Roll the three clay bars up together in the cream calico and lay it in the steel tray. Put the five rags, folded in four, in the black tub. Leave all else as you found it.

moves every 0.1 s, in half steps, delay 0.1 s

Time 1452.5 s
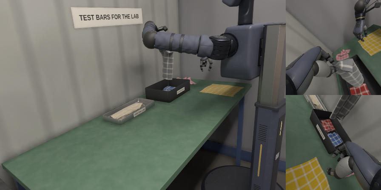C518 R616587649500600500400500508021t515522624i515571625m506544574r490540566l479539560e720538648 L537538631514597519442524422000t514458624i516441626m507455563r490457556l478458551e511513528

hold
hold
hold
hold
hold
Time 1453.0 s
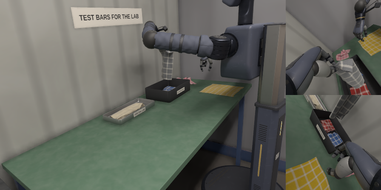C518 R616587649500600500400500508021t515522624i515571625m506544574r490540566l479539560e720538648 L537538631514597519442524422000t514458624i516441626m507455563r490457556l478458551e511513528

hold
hold
hold
hold
hold
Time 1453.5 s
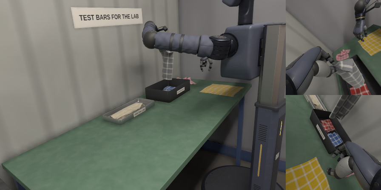C518 R616587649500600500400500508021t515522624i515571625m506544574r490540566l479539560e720538648 L537538631514597519442524422000t514458624i516441626m507455563r490457556l478458551e511513528

hold
hold
hold
hold
hold
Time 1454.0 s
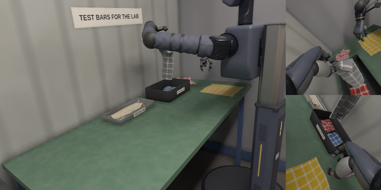C518 R616587649500600500400500508021t515522624i515571625m506544574r490540566l479539560e720538648 L537538631514597519442524422000t514458624i516441626m507455563r490457556l478458551e511513528

L500502500
L500512507500498500500i501510497
L502522513500494500500i501509497
L502532519500492500500
L501538522500492500500t501490497
L502542523500492500500
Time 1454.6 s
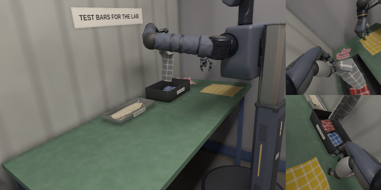C518 R616587649500600500400500508021t515522624i515571625m506544574r490540566l479539560e720538648 L537543634514597520445524420000t514458624i516441626m507455563r490457556l478458551e511515529

L502542523500492500500
L502540519501492502500
L501538514501492502500t502491497e501506504
L503534510e501504504
L503528508502496499500
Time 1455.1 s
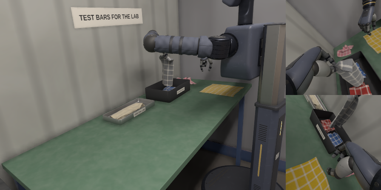C518 R616587649500600500400500508021t515522624i515571625m506544574r490540566l479539560e720538648 L538554639512597520451524416000t514457625i516441626m507455563r490457556l478458551e512518532

L501526504
L500526503500496500500
L498526504
L501524504
L501524504500498500500
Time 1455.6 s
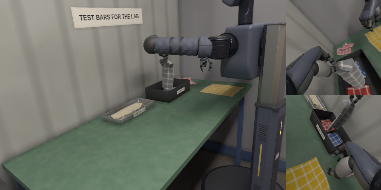C518 R616587649500600500400500508021t515522624i515571625m506544574r490540566l479539560e720538648 L538561641512597521454524415000t514457625i516441626m507455563r490457556l478458551e512521533

L502526506
L506526508
L510526513
L512528519
L515528524500502500500e510508523
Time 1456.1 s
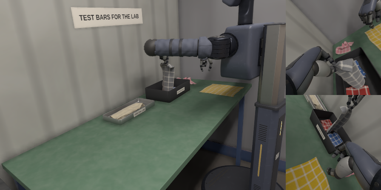C518 R616587649500600500400500508021t515522624i515571625m506544574r490540566l479539560e720538648 L539568643512597521455524414000t514457625i516441626m507455563r490457556l478458551e512525535

L518528527
L519528528
L520528527501502502500
L519530526
L518530527
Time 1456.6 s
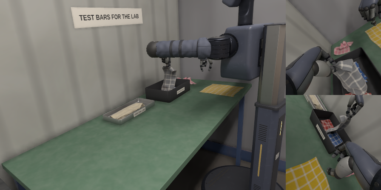C518 R616587649500600500400500508021t515522624i515571625m506544574r490540566l479539560e720539648 L544576650512597521453524415000t514457625i516441626m507455563r490457556l478458551e515528543

L519532528500502500500
L520536530
L521538532500502500500
L521538532
L520536530502502499500e524520532
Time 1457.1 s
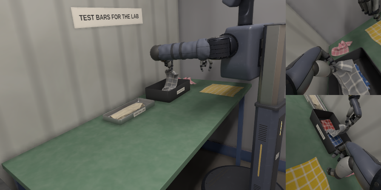C518 R616587649500600500400500508021t515522624i515571625m506544574r490540566l479539560e720539648 L549586658512597520452524416000t514457625i516441626m507455563r490457556l478458551e520535551

L519534528e524520529
L518532524501502502500
L516524521
L511518514
L506508508500500500500
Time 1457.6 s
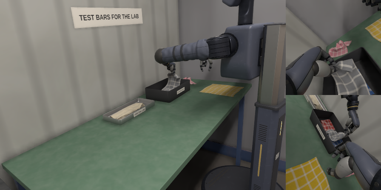C518 R616587649500600500400500508021t515522624i515571625m506544574r490540566l479539560e720538648 L554595665512597521450524417000t514457625i516441626m507455563r490457556l478458551e527540559

L502502503
hold
L499500498
hold
Lt502489496i501511496
L501504502502502499500t502488496i502512496
